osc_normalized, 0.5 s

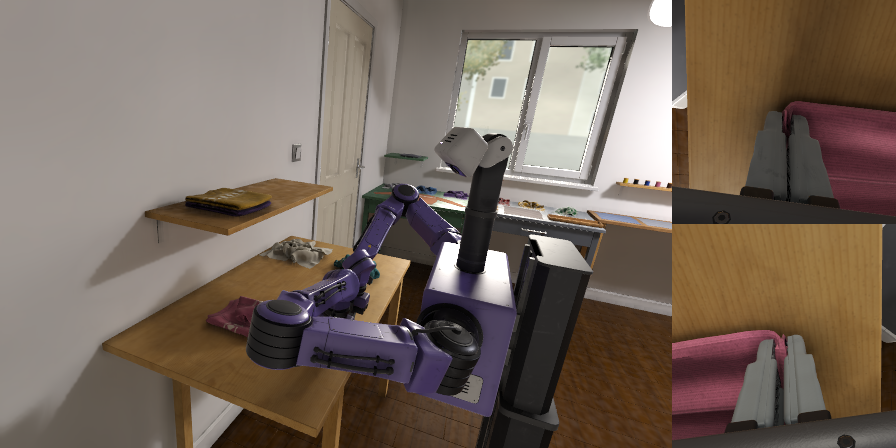R 361 -92 22, 10 0 -99, -99 0 -10, 9. L 360 52 22, 10 0 -99, 99 -1 10, 6. Base. Camera 74 826 638, 34 -90 -29, -93 -37 7

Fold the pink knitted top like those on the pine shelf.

[-0.117, 0.004, 0.243, 0.006, 0.040, 0.000, 0.82, -0.117, 0.002, 0.242, 0.001, 0.042, 0.006, 0.90, 0.000, 0.000, 0.000]
